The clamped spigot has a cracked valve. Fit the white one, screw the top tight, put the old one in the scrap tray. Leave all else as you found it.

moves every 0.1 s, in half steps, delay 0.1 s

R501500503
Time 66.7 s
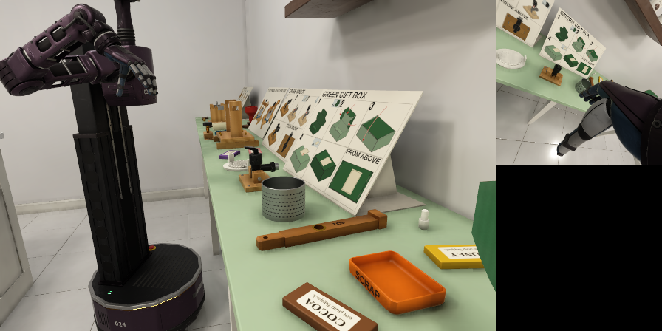C515 R426504458500600500598500482081t513490603i518589604m503590605r489590602l476588586e345490470

B500499500
B501495502
B501491504
B502486506
B503481507
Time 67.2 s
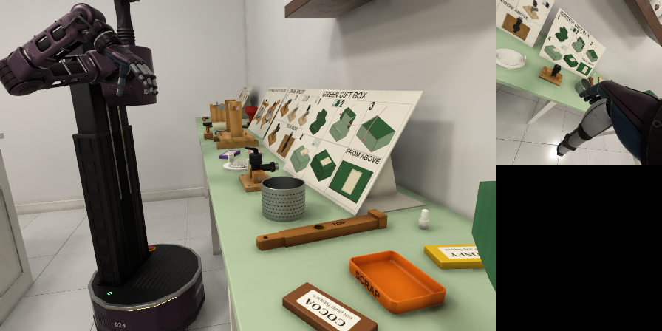C515 R427503457500600500598500482081t513490603i518589604m503590605r489590602l476588586e345490468

B504476509
B504471511
B505467513
B506463515
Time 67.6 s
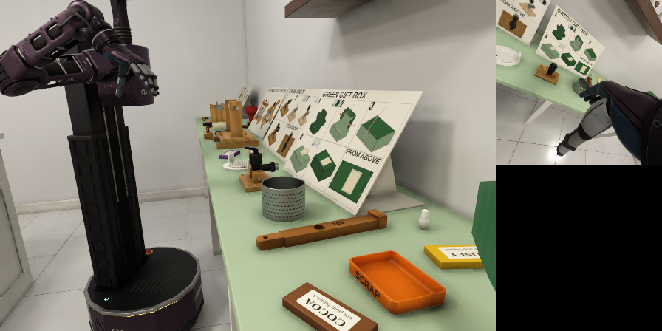C515 R430504448500600500599500485081t513490603i518589604m503590605r489590602l476588586e348490458

B506460516
B507455518
B507452519
B508448520
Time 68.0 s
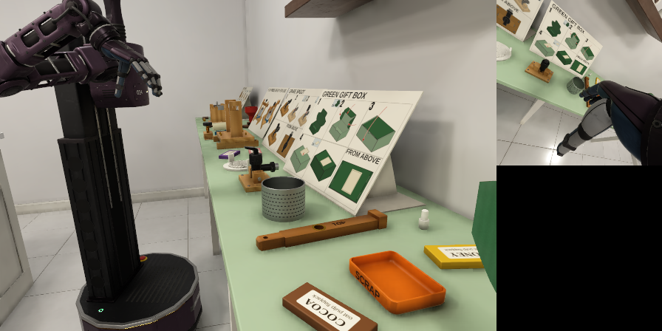C515 R435504435500600500599500489081t513490603i518589604m503590605r489590602l476588586e353490440

B509445521
B509443522
B510441524
B510439525
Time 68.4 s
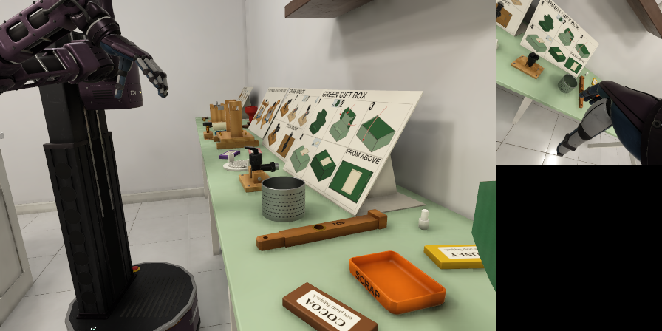C515 R444504416500600500600500495081t513490603i518589604m503590605r489590602l476588586e361490417

B511437525
B510436525
B511435525
B511434526
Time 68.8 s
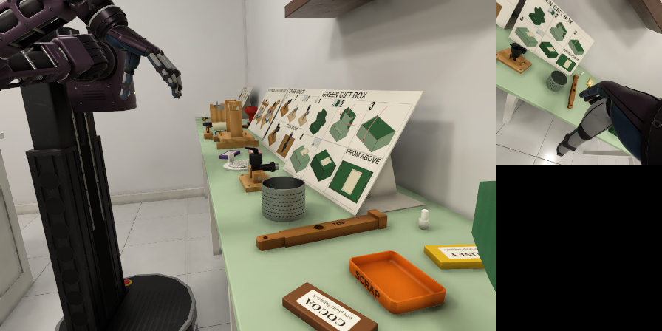C515 R455504396500600500600500502081t513490603i518589604m503590605r489590602l476588586e373490391

B511435526
B510434526
B510435526
B510437525
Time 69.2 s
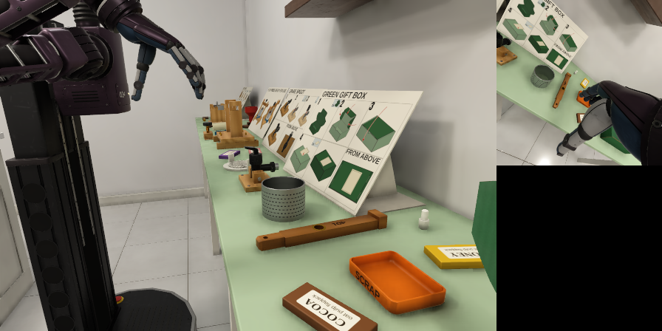C515 R469504375500600500600500510081t513490603i518589604m503590605r489590602l476588586e387490364

B510438525
B510439524
B510440523
B509444522
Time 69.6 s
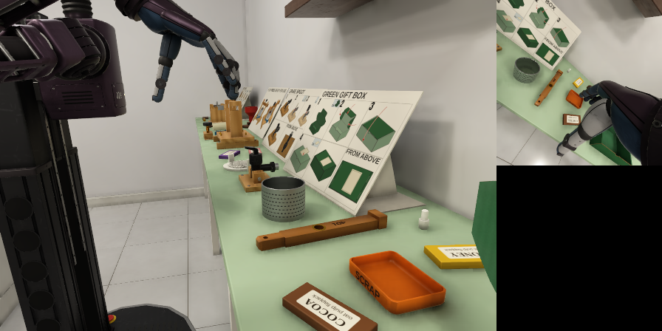C515 R483503357500600500599500517081t513490603i518589604m503590605r489590602l476588586e402490340

R500498504 B509446521
B508450520
B508453519
B507457517
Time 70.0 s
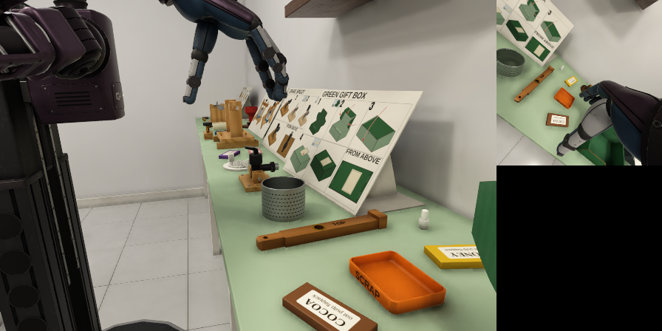C515 R496504341500600500597500523081t513490603i518589604m503590605r489590602l476588586e417490320

B506460516
B505463514
B505468512
B504472511
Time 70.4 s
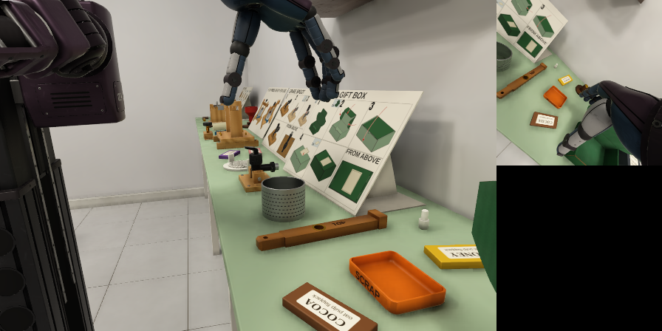C515 R507504330500600500596500528081t513490603i518589604m503590605r489590602l476588586e429490305

B503477510
B503482507
B502487505
B501491503
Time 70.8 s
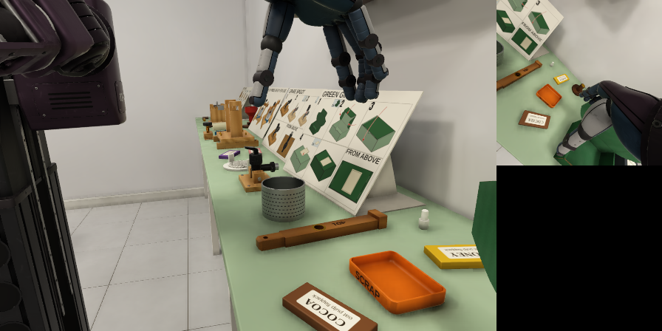C515 R514504324500600500595500530081t513490603i518589604m503590605r489590602l476588586e436490297

hold
hold
hold
hold
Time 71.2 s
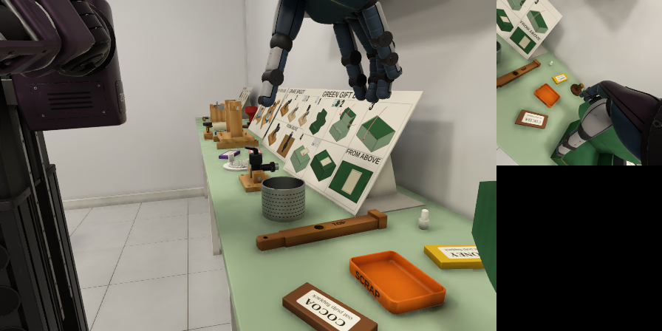C515 R515504323500600500595500531081t513490603i518589604m503590605r489590602l476588586e438490295

hold
hold
hold
Rr500495501l500499500
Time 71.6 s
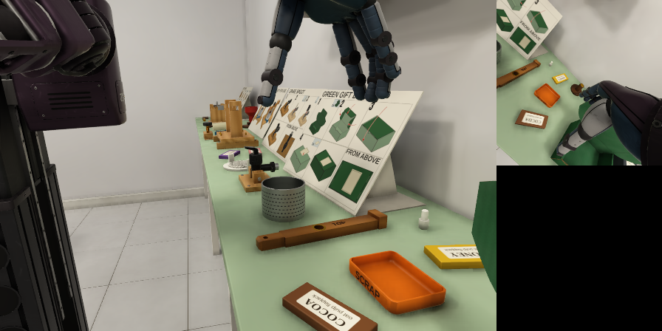C515 R515504323500600500595500531081t513490603i518589604m503590605r489590602l476588586e438490295

Ri501500500m501500500r500472498l501485506
Ri502500500m502500500r501448478l504459500
Rr502452460l506447479
Rr501472457l504461462
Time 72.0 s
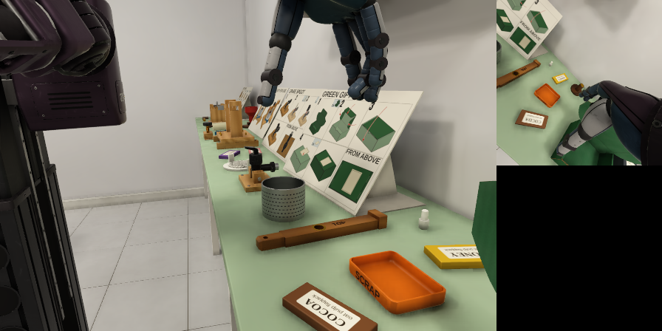C515 R515504323500600500595500531081t513490603i519589604m505590605r491550593l479561591e438490295

Rr501492475l502483466
hold
Rr500500498l500500494
Rr500500497l500501496
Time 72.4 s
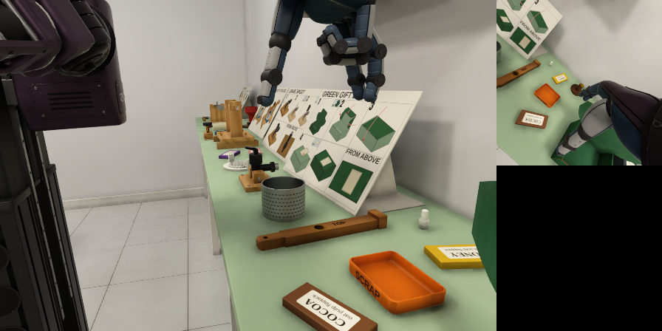C515 R515504323500600500595500531081t513489603i520589604m505590605r492533559l482532553e438490295

R501502503
R499506502502502501500
R500512500506504502500r500500499e499510502
R500518500508506501500e499518504
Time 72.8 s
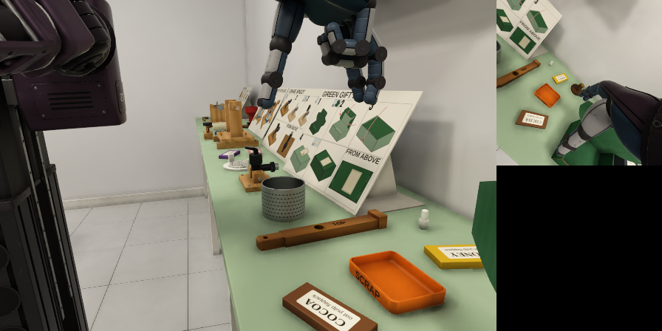C515 R515504323500600501595500530081t513489603i520589604m505590605r492533556l482533550e437490295

R502524501510506502500e494528504
R503530503512508503500e496528505
R504538506516510504500e495534507
R504544510518510503500e496542509
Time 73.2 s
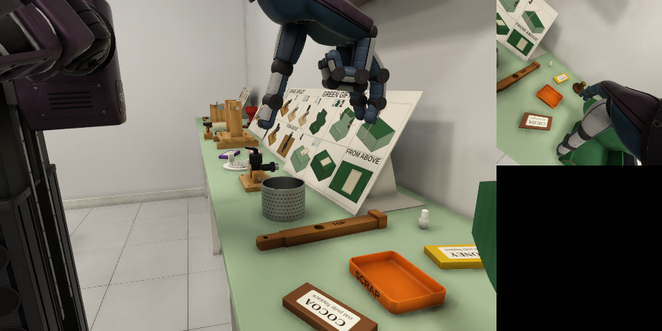C515 R515510323498600509597500525081t513489603i520589604m505590605r492533556l482533550e437495296

R507548516522510504500e497548512
R510556523524508505500e502554516
R515560534526508506500e507556520
R518564546528506507500e514564525
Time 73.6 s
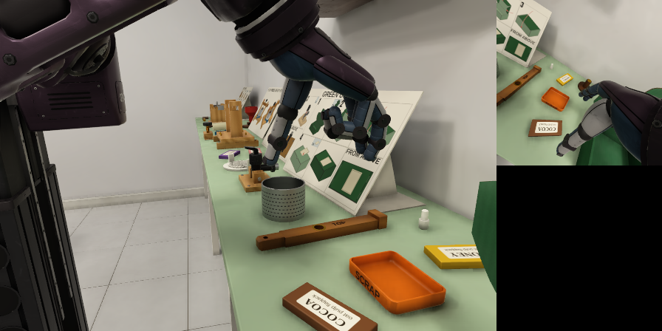C515 R517519327496597523598500519081t513489603i520589604m505590605r492533556l482533550e436503298

R521564560529504507500e521566530
R526564577532502506500e527570534
R529560595532498506500e535570542
R533556612532494506500e544570547
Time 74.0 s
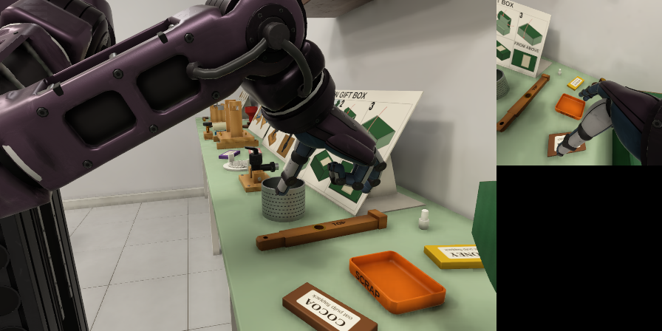C515 R521532340492590543599501517081t513489603i520589604m505590605r492533556l482533550e440516303

R535546630532490506500e553566556
R534538649532486506500e563564564
R531522665530482505500e572556569
R526508680528478505500e578546574
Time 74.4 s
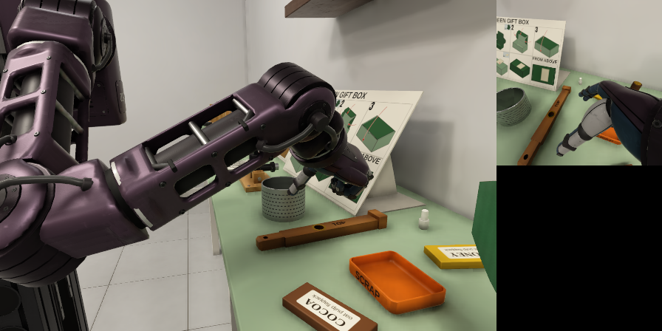C515 R527540366483579560597502525081t513489603i520589604m505590605r492533556l482533550e450529313

R517492690525474501500e585534579
R507480694520470499500e588522582
R494466700517466496500e593508586
R480458697513464494500e594494589
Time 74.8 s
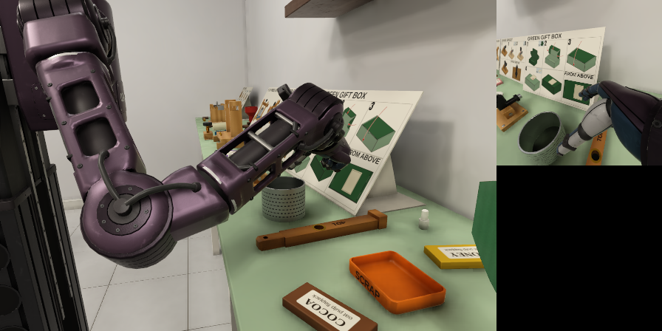C515 R529539403470569566590498543081t513489603i520589604m505590605r492533556l482533550e467536329

R465452691508462490500e594480589
R453450679503462488500e590468587
R442452664498462484500e585454585
R433458648492464482500e579444583
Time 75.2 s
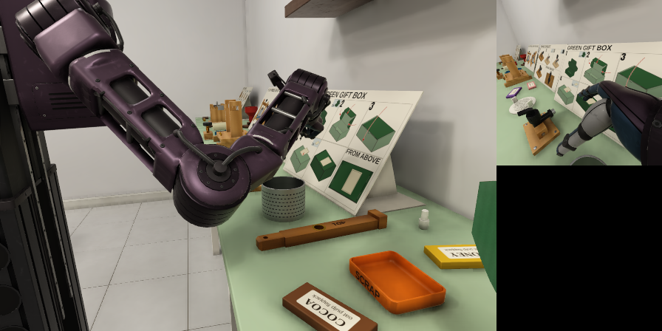C515 R522530439458568559576492564081t513489603i520589604m505590605r492533556l482533550e485532346

R426466632487466478500e573434581
R427476615484468474500e565426575
R430486595482470474500e556420570
R437496578481472471500e548416564
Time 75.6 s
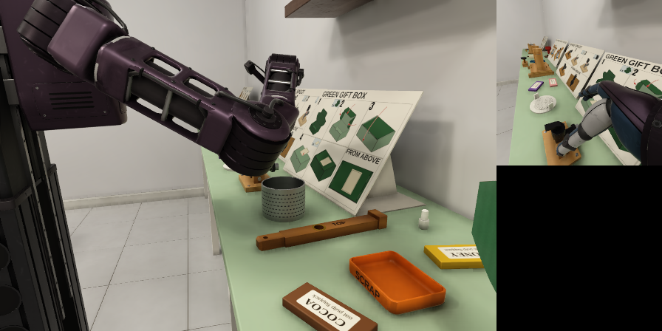C515 R509524463457580543558488581081t513489603i520589604m505590605r492533556l482533550e500520362

R446506560479476470500e539416559
R456512545479480470500e531418553
R468518532478484470500e524418548
R479520522479488470500e517420543
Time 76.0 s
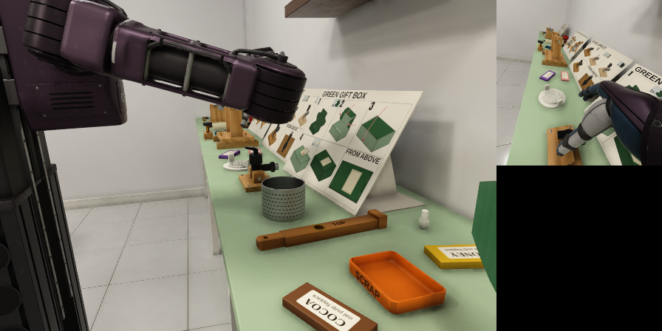C515 R499527473469592525542490590081t513489603i520589604m505590605r492533556l482533550e508504374

R489520513479490472500e511426537
R497518507481492473500e506436533
R504516501482494476500e503438529
R509514499485494479500e501444524
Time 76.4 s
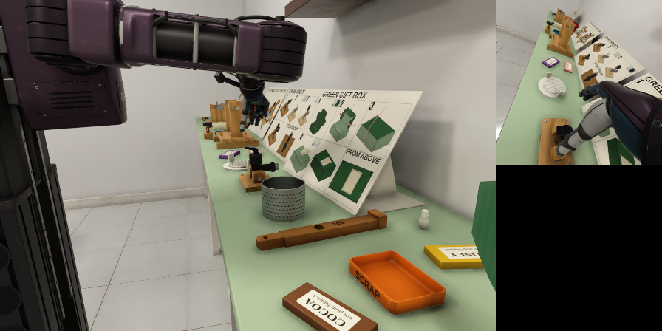C515 R498531475486598510535496594081t513489603i520589604m505590605r492533556l482533550e510490382

R510512496488496482500e500454517
R510508496490498483500e499464513
R509506495493498486500e498474510
R505504498495498491500e498482510
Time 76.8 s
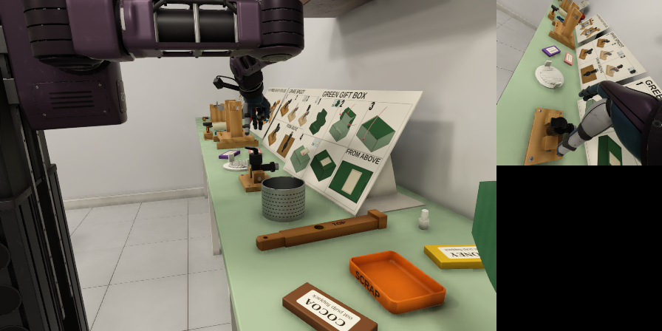C515 R501533474498600502532499595081t513489603i520589604m505590605r492533556l482533550e510480385

hold
hold
hold
hold
hold
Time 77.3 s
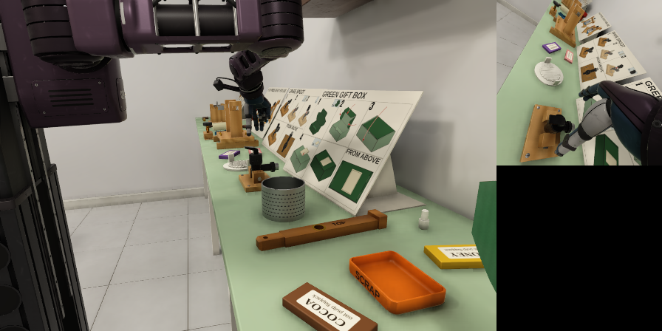C515 R502534474500600500531500595081t513489603i520589604m505590605r492533556l482533550e510478386

hold
R497498501
R496498500
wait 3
R497516501t500510501i500487501m500489500
R497534503500502500500t500512501i500485501m500488500
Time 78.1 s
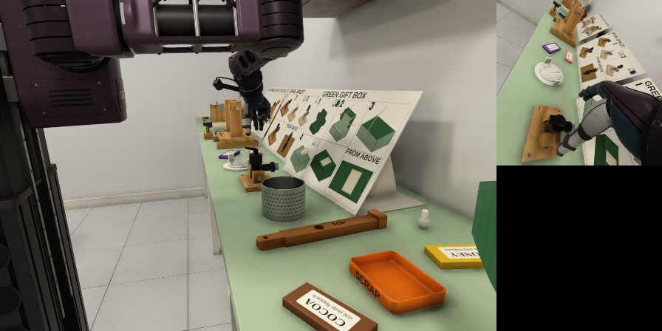C515 R502534474500600500532500595081t513490603i520589604m505589605r492533556l482533550e510478386

R497554503t500512501i500487501m500488500
R499564504t500512500i500489500m500488500
R499562502t500511500i500496500m500489500
R497556501t500506500i500497500m500495500
